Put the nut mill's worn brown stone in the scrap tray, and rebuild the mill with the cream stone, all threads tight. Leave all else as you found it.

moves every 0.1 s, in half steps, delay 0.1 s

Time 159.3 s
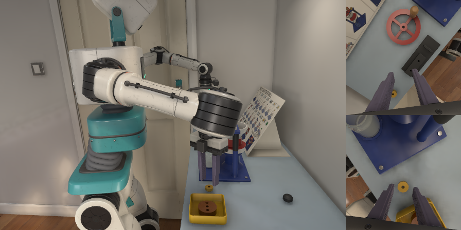C516 R527615431500600500569500428044e521531358 L543594552500600500422500437044e480505586

L484558590500474500500
L485560587502476499500
L484560585502480499500
L487556571502486499500
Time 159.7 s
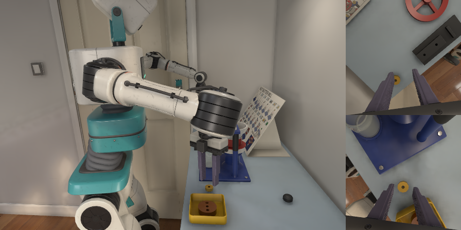C516 R527615431500600500569500428044e521531358 L539607572500600500436500423044e472512590

L490548552500490500500
L497526528500494500500
hold
L500500500
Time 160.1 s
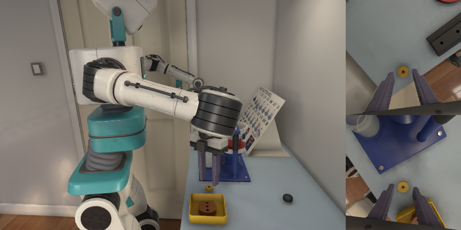C516 R527615431500600500569500428044e521531358 L537615582500600500441499419044e470515591

hold
R500502500 L500502500
R500514500 L501514497
R501528502 L501528497
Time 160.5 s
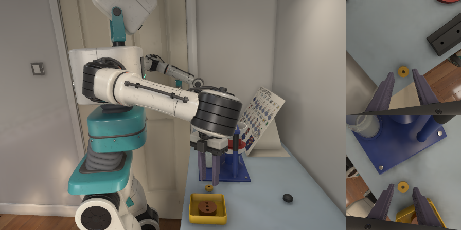C516 R527616431500600500569500428044e521531358 L537616581500600500441500419044e470515591

R501532502 L500532500
R500528500 L501528502
R499520498 L500520500
R500512500 L500512500
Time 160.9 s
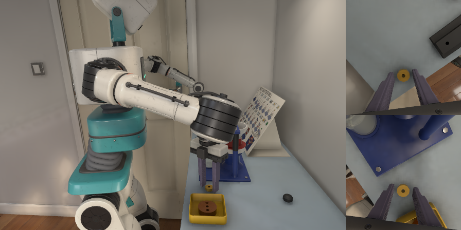C516 R527622431500600500569500428044e520534359 L537622581500600500441500419044e473517590

R500506500
R500502500
hold
R500500500500500500460 L500500500500500500460
R500500500500500500460 L500500500500500500460
R500500500500500500460 L500500500500500500460
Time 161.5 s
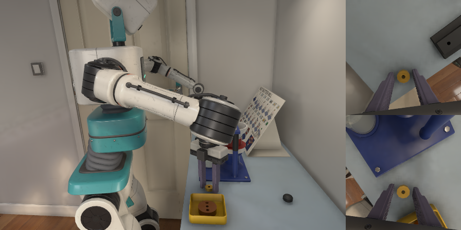C516 R527623431500600500569500428044e520535359 L537623581500600500441500419044e473518590

hold
R500500500500500500460 L500500500500500500469
R500500500500500500490
R500500500500500500490
R500500500500500500490
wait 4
R500476500 L501484497
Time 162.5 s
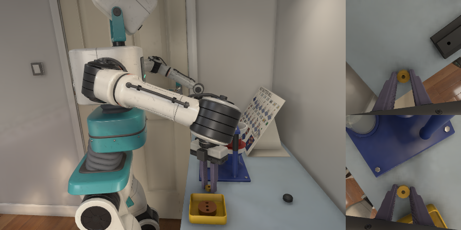C516 R527623431500600500569500428029e520535359 L537623581500600500441500419029e473518590

R501450502e506470499 L501468493500496500500
R505424502500498500500 L505458476500486500500
R509406505498496501500 L510454457500476500500
R515396511499496503500 L517446438500462500500
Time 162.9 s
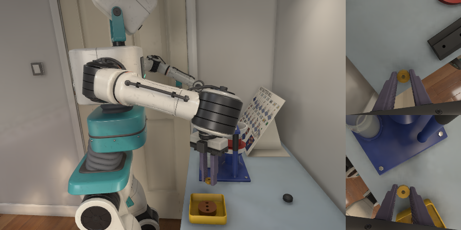C516 R528613432501600500570500428029e521530358 L538617579500600500445500417029e472516591

R522396517501496502500 L520442424500450500500
R530398520500494500500 L522442419500442500500
R538402523500494500500 L524442418500436500500e538472482
R545406529500494500500 L521444417498430501500e543470478
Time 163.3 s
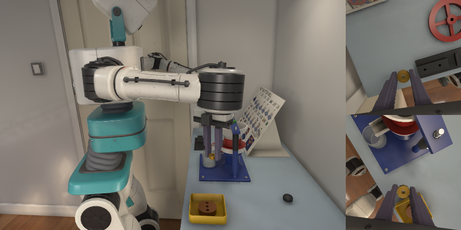C516 R532593434500600500572500430029e523519360 L542607566501600501472501404029e476513589

R553412534500494500500 L520446415498426501500e544472475
R559422538500496500500 L520446415498422501500e543476473
R565434540500496500500 L523448416498420501500e547472467
R559454538499496498500 L523448416500420500500e549472462
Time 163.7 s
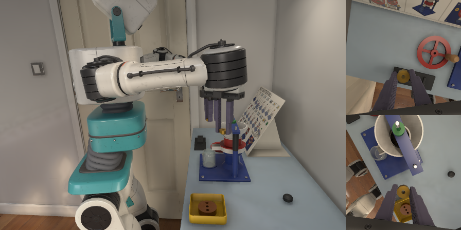C516 R544571442499600500575501434029e527509369 L547593545500600501532500405029e486506584

R551478533 L522448414500420500500e547468458
R533506521 L522450414499422498500e546468454
R517522510 L524450414497424499500e545466448
R505520502 L523450412498428501500
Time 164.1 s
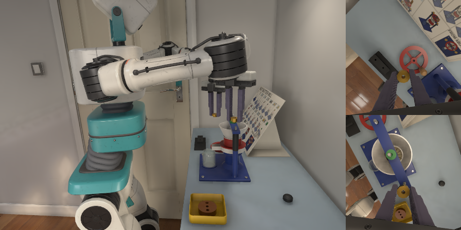C516 R555565449500600499576500435029e530506379 L552581526500600501580500440029e496499574

L523452412500430500500
R500500500 L523456412499436498500
L522458414499444498500
L521466422499454498500e531476435
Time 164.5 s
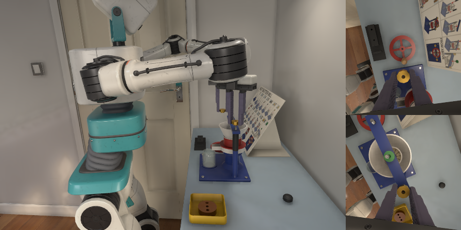C516 R555568449500600500576500435029e530508379 L557571507500600501599500488029e506493560

L519478431499466498500e524478440
L513498453499478498500
L507514475498488501500
L503514492
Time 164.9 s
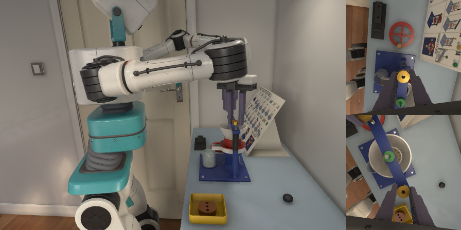C516 R555568449500600500576500435029e530508379 L561566492500600501599500515029e512489548

hold
hold
hold
hold
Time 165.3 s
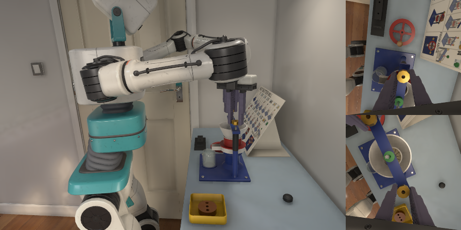C516 R555568449500600500576500435029e530508379 L561568491500600500599500517029e513490547

R502502499 L501502502
R502504499 L501504502
R502510499 L501510502
R500516500500498500500 L500512500
L500510500
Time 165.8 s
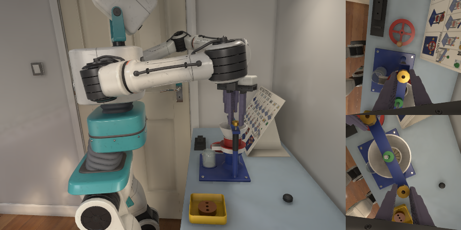C516 R556569449500600500576500435029e530508379 L562569491500600500599500517029e513490547

L500504500
hold
hold
R500506500 L499504498
R500512500500508500500 L499510498502508499500
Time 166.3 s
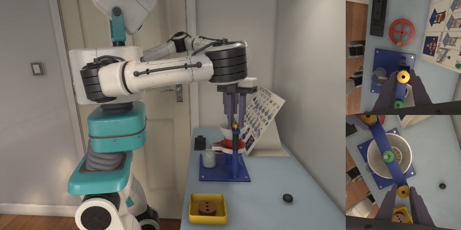C516 R556570449500600500577500436029e530509379 L562570491500600500599500517029e513491547

R500510500500548500500 L499510498500546500500
R499504498500588500500 L500504500500588500500
R500504500500606500500 L500504500500608500500e502514506
R500504500500612500500e499492498 L500504500500612500500
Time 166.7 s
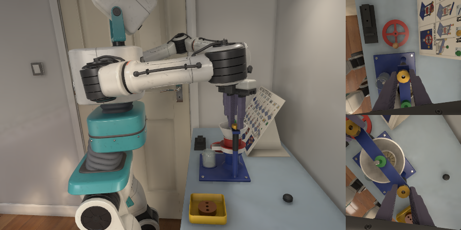C516 R556572449500600500551500414029e530509379 L562571491500600500599500483029e514493548

R500504500500612500500 L500504500500612500500
R500504500500612500500 L499504498500610500500
R500504500500610500500 L499504498501610502500
R500504500500610500500e498490501 L500504500501612502500e501514502
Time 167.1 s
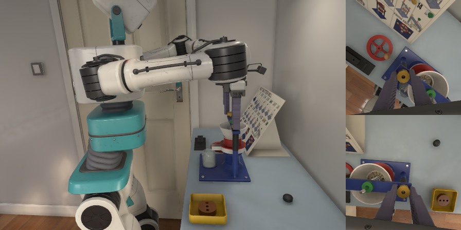C516 R556572449500600500470500405029e530508379 L562571491501600500554500416029e514496549

R500504500500610500500 L500504500500612500500
R500504500500612500500 L500504500501610502500
R500504500500612500500 L500504500501610502500e503512501
R500504500500610500500 L500504500500612500500
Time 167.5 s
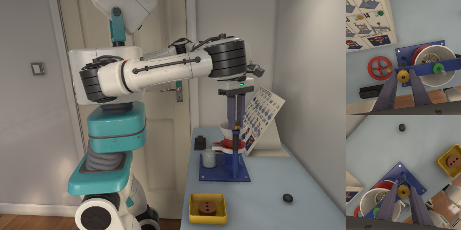C516 R556572449500600500409500459029e530506379 L562571491500600500474500404029e515499550

R500504500500610500500 L500504500500612500500e501508502
R500504500500610500500 L500504500500612500500
R502504499500610500500 L500504500500612500500
R502504499500612500500 L500504500500610500500e504508498
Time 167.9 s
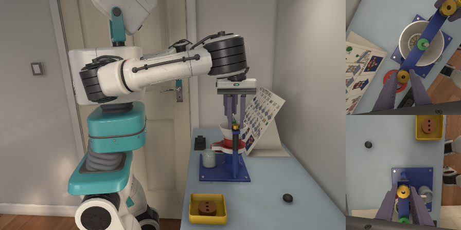C516 R556572449500600500408500540029e530505379 L562572491500600500410500456029e515501550

R502504499499612498500 L500504500500610500500
R502504499498610501500e498482505 L500504500500612500500
R502504499500610500500 L500504500500612500500
R502504499499612498500 L500504500500610500500e502506499
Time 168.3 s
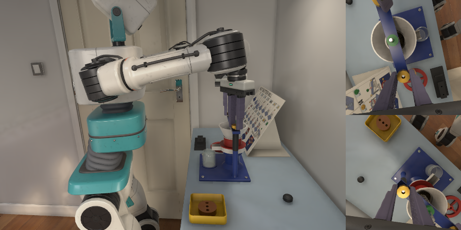C516 R556572449500600500468500595029e529502379 L562572491500600500407500537029e515503550

R502504499499612498500 L500504500500610500500
R502504499500610500500 L500504500500612500500
R502504499498610501500 L500504500500612500500e502506499
R502504499498612501500 L500504500500610500500
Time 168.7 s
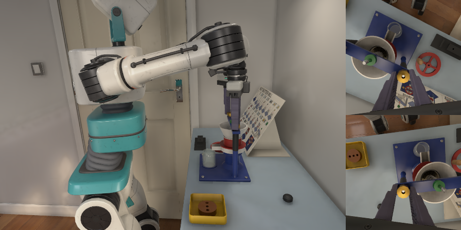C516 R556572449500600500549500587029e529500379 L562572491500600500465500594029e515505550

R502504499500612500500 L500504500500610500500
R502504499500604500510 L500504500500604500510e502506499
R502504499500564500508 L500504500500566500508
R502504499500524500500 L500504500500524500500
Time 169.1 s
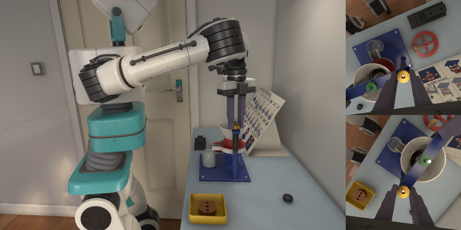C516 R556572449500600500597500524029e528497380 L562572491500600500545500590029e515506551

hold
R500500500500492500500 L500500500500490500500
R500500500500454500500 L500498500500454500500
R500500500500414500500 L500500500500416500500
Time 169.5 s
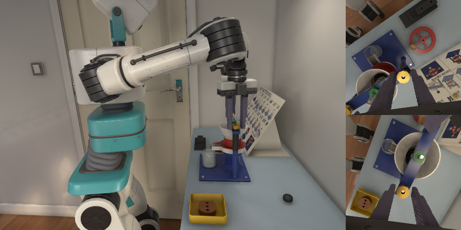C516 R556573449500600500599500515039e528497380 L562572491500600500552500586037e515507551

R500500500500398500500 L500500500500398500500e499488498
R499500498500396500500 L500500500500394500500
R500500500500394500500 L500498500502394499500
R500500500500394500500 L500500500500394500500
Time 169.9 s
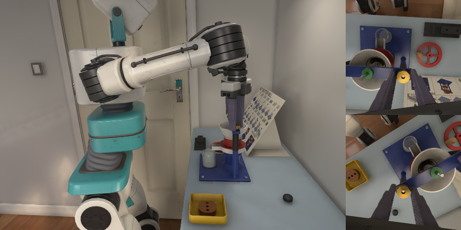C516 R556573449500600500572500569037e529500379 L562572491500600500493500600037e515505551

R500500500500394500500 L500500500500396500500e499490498
R500500500500394500500 L500500500500396500500
R500500500500396500500 L500500500500394500500
R500500500500396500500e500502500 L500500500500394500500e499490498
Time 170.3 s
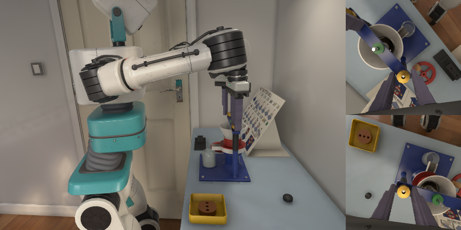C516 R556572449500600500490500599037e529503379 L561572491500600500418500557037e515504550

R500500500500394500500 L500500500500394500500
R500500500500394500500 L500500500500396500500
R500500500500396500500 L500500500500396500500e499490498
R500500500500396500500 L500500500500394500500
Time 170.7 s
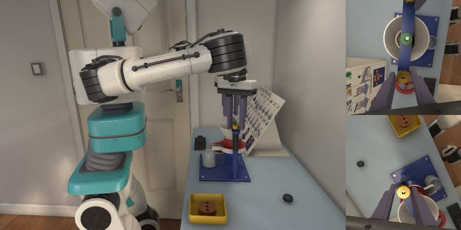C516 R556572449500600500422500562037e530504379 L561572491500600500402500481037e515502550

R500500500500394500500 L500500500500394500500
R500500500500394500500 L500500500500396500500e498488496
R500500500500396500500 L500500500500396500500
R500500500500396500500 L500500500500394500500
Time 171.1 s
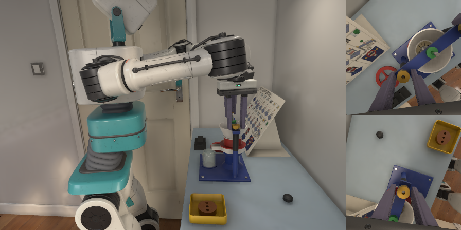C516 R556572449500600500401501487037e530506379 L562572491500600500445500416037e515500550

R500500500498394501500 L500500500500394500500e498486496
R500500500498394501500 L500500500500394500500
R500500500501394502500 L499498498500394500500
R500500500501396502500 L500500500500396500500e497486497
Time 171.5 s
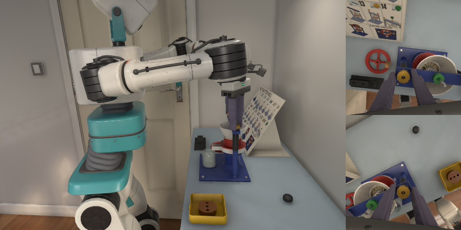C516 R556572449500600500440500420037e530507379 L562572491500600500523500403037e514497549

R500500500500396500500 L500500500500396500500
R500500500500394500500 L500500500500394500500
R500500500500394500500 L500500500499394498500e497486497
R500500500500394500500e500500500 L500500500499396498500
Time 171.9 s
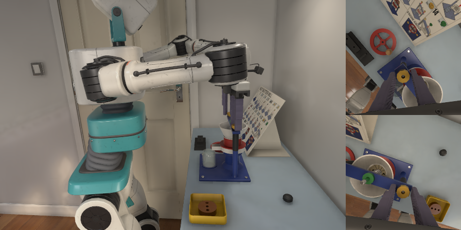C516 R556572449500600500516500401037e530509379 L562572491500600501586500448037e514495548

R500500500500394500500 L500498500500396500500
R500500500500402500500 L500500500500402500500
R500500500500440500500 L500500500500438500500
L500500500
